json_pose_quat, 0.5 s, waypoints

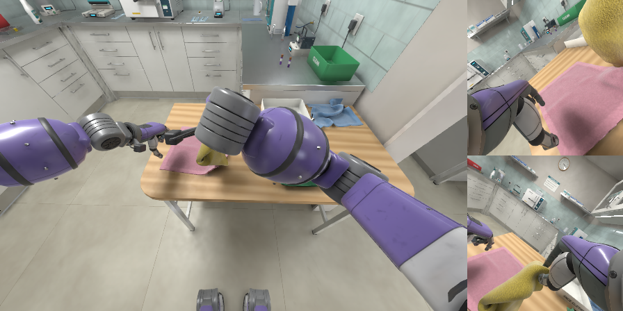R 484 41 1027, 33 4 -94, 94 10 34, 0, tips 15 37 123, 16 60 125, 7 45 62, -10 43 56. L 551 253 871, 11 -5 -99, -94 32 -12, 44, tips 15 -6 124, 15 -87 125, 6 -44 75, -10 -40 67. Base. Head 0 52. Camera 161 0 1309, 62 0 -78, 0 -100 0
{"right": {"position": [0.484, 0.041, 1.027], "rotation": [0.113, 0.658, 0.733, 0.128], "gripper": 0.000, "thumb": [0.015, 0.037, 0.123], "index": [0.016, 0.060, 0.125], "middle": [0.007, 0.045, 0.062], "ring": [-0.010, 0.043, 0.056]}, "left": {"position": [0.551, 0.253, 0.871], "rotation": [0.031, -0.580, 0.812, -0.053], "gripper": 0.044, "thumb": [0.015, -0.006, 0.124], "index": [0.015, -0.087, 0.125], "middle": [0.006, -0.044, 0.075], "ring": [-0.010, -0.040, 0.067]}, "base": [0.000, 0.000, 0.000], "head": [-0.002, 0.902]}

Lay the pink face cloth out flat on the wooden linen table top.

{"right": {"thumb": [0.016, 0.048, 0.120], "index": [0.018, 0.048, 0.121], "middle": [0.007, 0.044, 0.063], "ring": [-0.011, 0.043, 0.056]}, "left": {"position": [0.568, 0.248, 0.838], "rotation": [0.008, -0.639, 0.769, -0.011], "gripper": 0.057, "thumb": [0.015, 0.002, 0.124], "index": [0.015, -0.095, 0.125], "middle": [0.006, -0.043, 0.074]}}
